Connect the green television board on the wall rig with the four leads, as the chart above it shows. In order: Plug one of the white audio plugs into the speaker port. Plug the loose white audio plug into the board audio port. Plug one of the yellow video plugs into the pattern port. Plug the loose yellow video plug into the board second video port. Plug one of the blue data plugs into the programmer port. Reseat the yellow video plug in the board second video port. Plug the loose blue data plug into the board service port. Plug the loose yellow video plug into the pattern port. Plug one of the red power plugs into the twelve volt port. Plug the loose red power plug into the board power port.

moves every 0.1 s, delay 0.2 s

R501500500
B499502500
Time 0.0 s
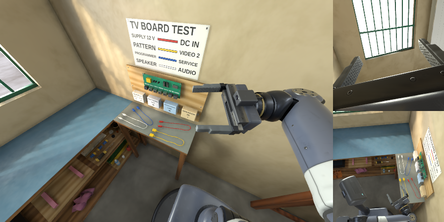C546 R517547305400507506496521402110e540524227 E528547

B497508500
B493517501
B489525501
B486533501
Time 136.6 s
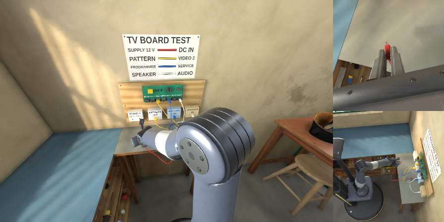C531 R454624374466573560585497553011e516531286 E492532

R473485523503515503500
R476485528504516503500
R481487531504516503500
R487489530505515503500
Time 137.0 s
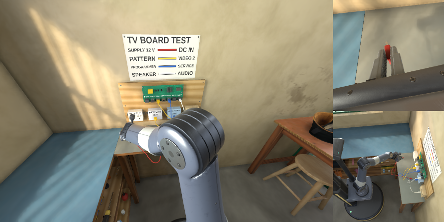C531 R442618383477569568594498533011e506536291 E492532

R492491523504511502500
R495494515503507501500
R498496507
hold
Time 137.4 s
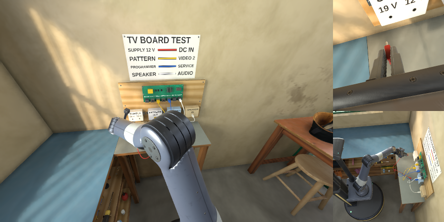C531 R436614394489565576599500514011e499541297 E492532

hold
hold
R505499501
R509499503
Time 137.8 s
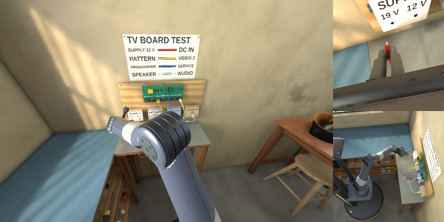C531 R436614395490564576599500513011e498541297 E492532

R514498505
R518497507500501500500
R522496508
R524497509
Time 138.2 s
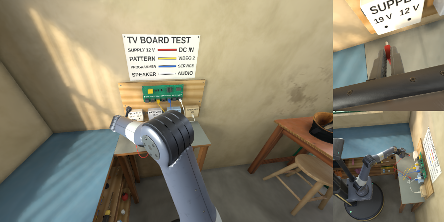C531 R441613398490564576599500513011e501540298 E492532

R522497509
R519496509
R514497509
R509498508
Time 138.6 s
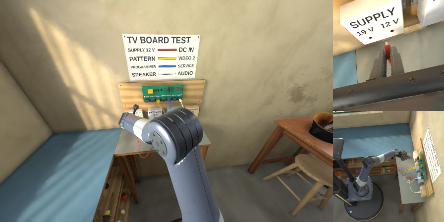C531 R450612402491564576599500512011e505538298 E492532

R504499508
R501499508
R500499508
R500499508
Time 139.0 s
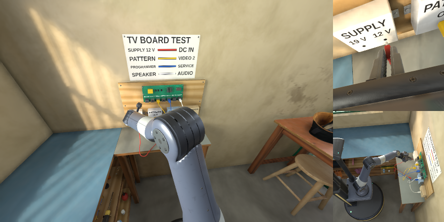C531 R452612406491564576599500512011e505539300 E492532

R500500509
R500500511
R500500511
R500500510501500501500
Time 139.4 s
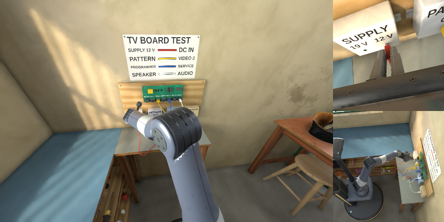C531 R451612408491565575599500512011e504540302 E492532

R501500503
R502500500
R502500497
R503499496
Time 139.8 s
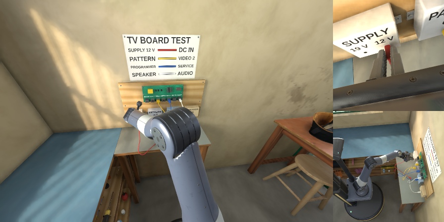C531 R451612409490564576599500513011e505540302 E492532

R503499496
hold
hold
R503499496499501499513
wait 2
